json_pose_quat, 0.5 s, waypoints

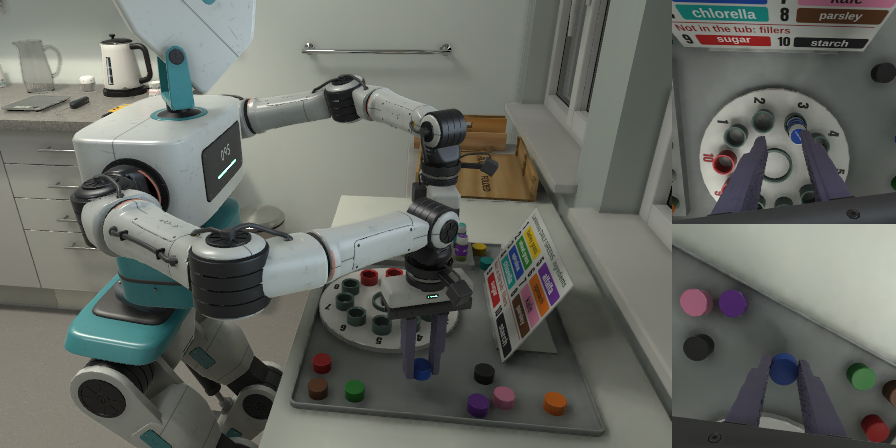R 522 -225 52, 0 0 -100, -94 -34 0, 32. L 541 -20 128, 0 0 -100, 17 -98 0, 41. Base. Camera 490 -912 642, -13 89 -44, 99 14 -1
{"right": {"position": [0.522, -0.225, 0.052], "rotation": [0.001, -0.819, 0.574, 0.001], "gripper": 0.032}, "left": {"position": [0.541, -0.020, 0.128], "rotation": [0.002, 0.996, 0.087, 0.001], "gripper": 0.041}, "base": [0.000, 0.000, 0.000]}

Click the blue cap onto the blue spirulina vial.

{"right": {"position": [0.533, -0.127, 0.103], "rotation": [0.001, -0.945, 0.328, -0.002], "gripper": 0.000}, "left": {"position": [0.551, 0.157, 0.116], "rotation": [0.002, 0.996, 0.087, -0.002]}}
